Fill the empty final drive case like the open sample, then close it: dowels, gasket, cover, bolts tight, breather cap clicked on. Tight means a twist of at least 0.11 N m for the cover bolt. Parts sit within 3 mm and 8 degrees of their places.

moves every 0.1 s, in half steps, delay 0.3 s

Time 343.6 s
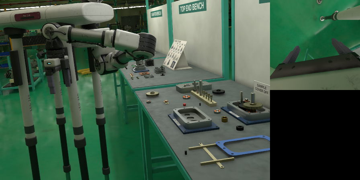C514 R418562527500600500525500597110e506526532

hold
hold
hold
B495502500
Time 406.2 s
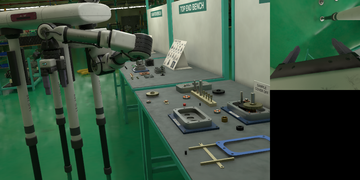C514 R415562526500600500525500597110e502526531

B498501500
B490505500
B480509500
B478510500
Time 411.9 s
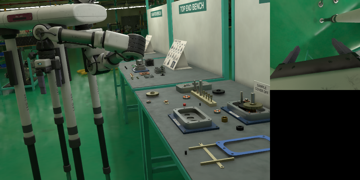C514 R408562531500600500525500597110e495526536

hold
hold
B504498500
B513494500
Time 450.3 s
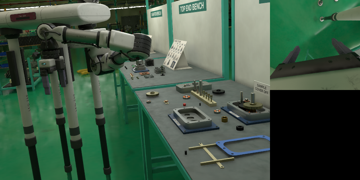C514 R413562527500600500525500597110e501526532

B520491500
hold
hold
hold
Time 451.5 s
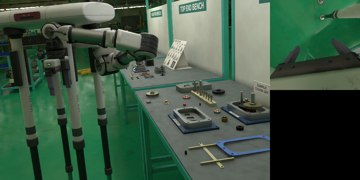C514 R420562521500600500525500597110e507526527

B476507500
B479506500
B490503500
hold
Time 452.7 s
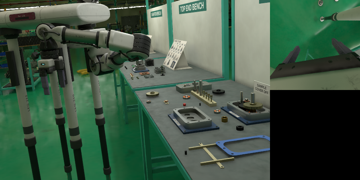C514 R413562525500600500525500597110e500526531

B523493500
hold
hold
hold
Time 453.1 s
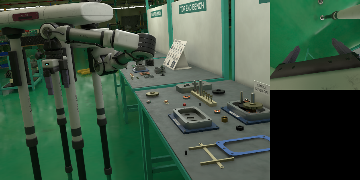C514 R421562520500600500525500597110e507526526

hold
hold
hold
hold
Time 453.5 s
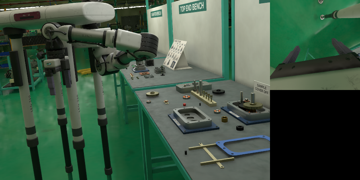C514 R420562521500600500525500597110e508526526

hold
hold
B496502500
B486506500
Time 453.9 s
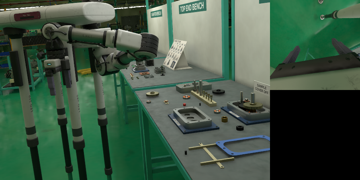C514 R420562521500600500525500597110e508526526

B477509500
B478508500
B489504500
hold
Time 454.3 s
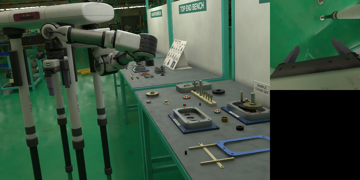C514 R416562524500600500525500597110e503526530

hold
hold
hold
hold
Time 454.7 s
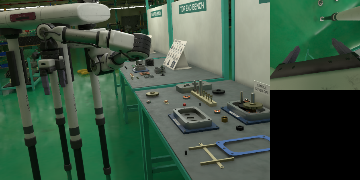C514 R414562526500600500525500597110e501526531

hold
hold
hold
B496502500
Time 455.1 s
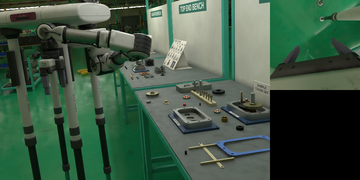C514 R414562526500600500525500597110e501526531

B487508500
B479512500
B480512500
B489506500
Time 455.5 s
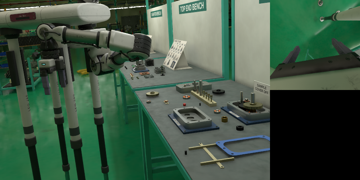C514 R412562527500600500525500597110e499526533

hold
hold
hold
hold
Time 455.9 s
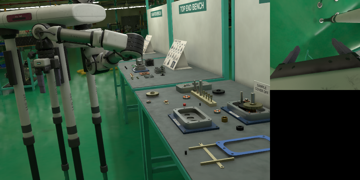C514 R407562533500600500525500597110e494526538

hold
hold
hold
hold
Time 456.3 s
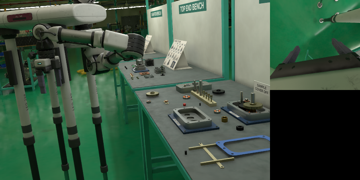C514 R407562532500600500525500597110e495526537

B504498500
B514493500
B522490500
B521490500
B511495500
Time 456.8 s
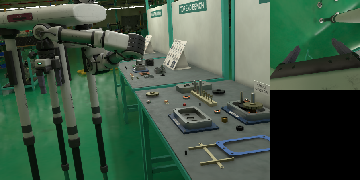C514 R409562531501600500525500597110e497526536

hold
hold
hold
hold
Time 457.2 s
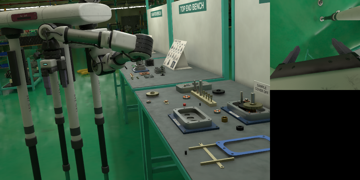C514 R415562526500600500525500597110e502526531

hold
hold
B499500500
B491503500
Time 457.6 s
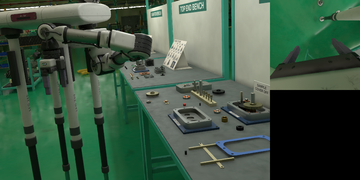C514 R414562526500600500525500597110e501526532

B482507500
B478508500
B484506500
hold
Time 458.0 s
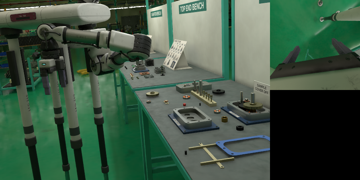C514 R411562528500600500525500597110e498526534

hold
hold
hold
hold
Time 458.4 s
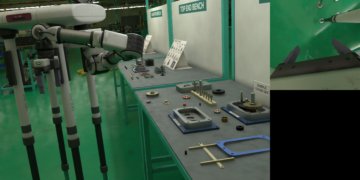C514 R407562531500600500525500597110e494526537

hold
hold
B505498500
B514494500
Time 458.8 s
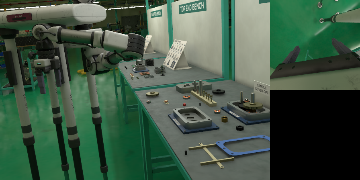C514 R407562531500600500525500597110e495526537

B523491500
B523491500
hold
hold
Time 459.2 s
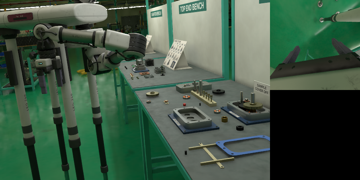C514 R412562528500600500525500597110e499526533

hold
hold
hold
hold
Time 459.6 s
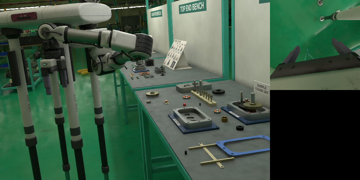C514 R414562526500600500525500597110e502526531

hold
hold
hold
B496502500
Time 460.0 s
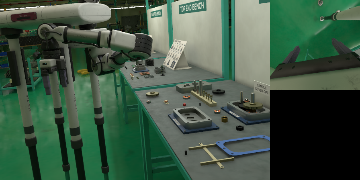C514 R414562526500600500525500597110e502526531

B487506500
B479511500
B479511500
hold
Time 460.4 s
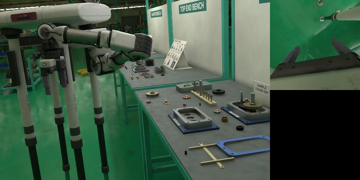C514 R414562526500600500525500597110e501526532

hold
hold
hold
hold
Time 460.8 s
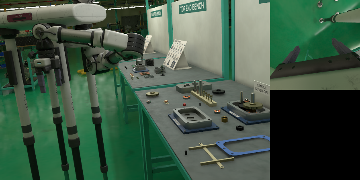C514 R408562532500600500525500597110e495526537

hold
hold
hold
hold
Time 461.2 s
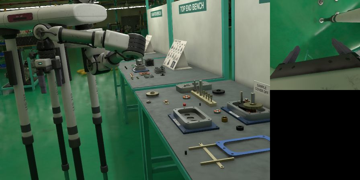C514 R408562531500600500525500597110e496526537

B496502500
B488506500
B479510500
B478510500
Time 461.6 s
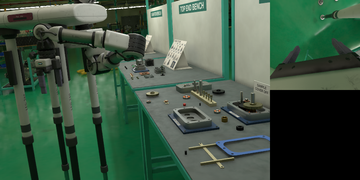C514 R408562531500600500525500597110e496526537

B487506500
hold
hold
hold
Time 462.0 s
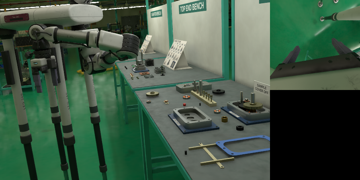C514 R401562537501600500525500597110e490526542

hold
hold
hold
hold
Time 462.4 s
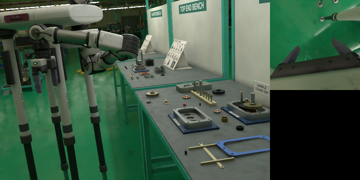C514 R402562537500600500525500597110e489526542

hold
B503498500
B511494500
B519489500
B521488500
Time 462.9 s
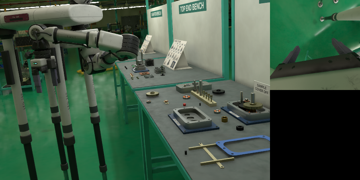C514 R402562537500600500525500597110e489526542

hold
hold
hold
hold
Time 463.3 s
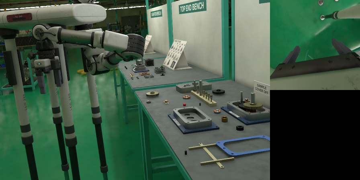C514 R409562530500600500525500597110e495526536

hold
hold
hold
hold
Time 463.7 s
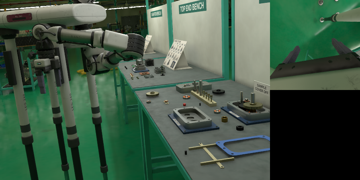C514 R408562531500600500525500597110e495526537

hold
B503499500
B511494500
B520490500
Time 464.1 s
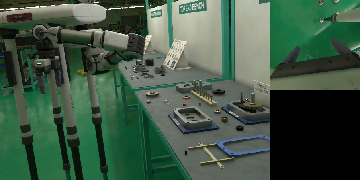C514 R407562531500600500525500597110e495526537

B523489500
B514493500
hold
hold
